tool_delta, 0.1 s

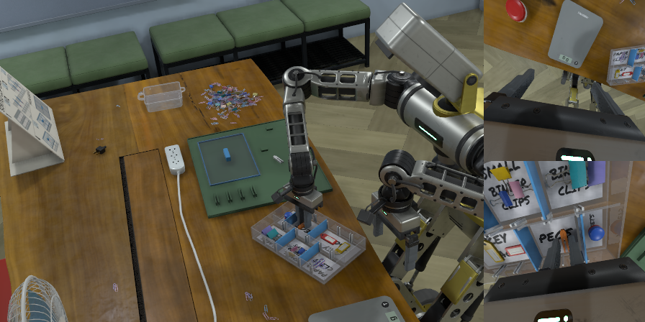R 56 1219 1401, 0 100 0, -69 0 73, 17. L 226 957 995, 0 100 0, -37 0 93, 110. Base. Camera 1238, -6 57 82, 99 10 0

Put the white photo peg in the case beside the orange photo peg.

R500500492500500500500 L500500500 B500500500
